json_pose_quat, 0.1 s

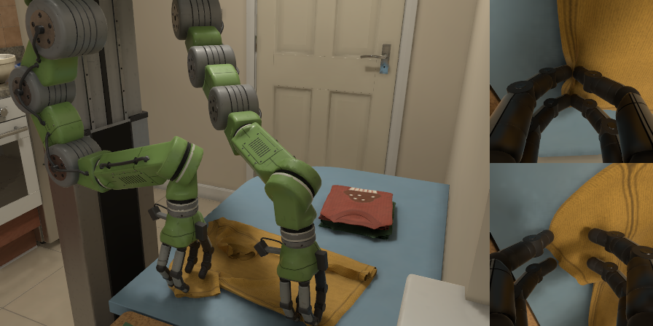R 345 -190 29, 0 0 -100, 0 100 0, 36, tips 18 -26 147, 18 26 147, -18 26 147, -18 -26 146. L 594 -150 19, 15 0 -99, 0 100 0, 0, tips 18 8 147, 18 -7 148, -18 -5 147, -18 4 147. Base. Camera 861 -765 574, -51 78 -36, 84 55 0
{"right": {"position": [0.345, -0.190, 0.029], "rotation": [0.001, 0.002, 1.000, 0.000], "gripper": 0.036, "thumb": [0.018, -0.026, 0.147], "index": [0.018, 0.026, 0.147], "middle": [-0.018, 0.026, 0.147], "ring": [-0.018, -0.026, 0.146]}, "left": {"position": [0.594, -0.150, 0.019], "rotation": [0.077, -0.001, 0.997, -0.001], "gripper": 0.000, "thumb": [0.018, 0.008, 0.147], "index": [0.018, -0.007, 0.148], "middle": [-0.018, -0.005, 0.147], "ring": [-0.018, 0.004, 0.147]}, "base": [0.000, 0.000, 0.000]}

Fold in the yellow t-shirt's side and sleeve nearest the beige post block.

{"right": {"position": [0.344, -0.189, 0.022], "ring": [-0.018, -0.026, 0.147]}, "left": {"position": [0.594, -0.149, 0.018], "thumb": [0.018, -0.021, 0.130], "index": [0.018, 0.033, 0.119], "middle": [-0.018, 0.033, 0.119], "ring": [-0.018, -0.035, 0.119]}}
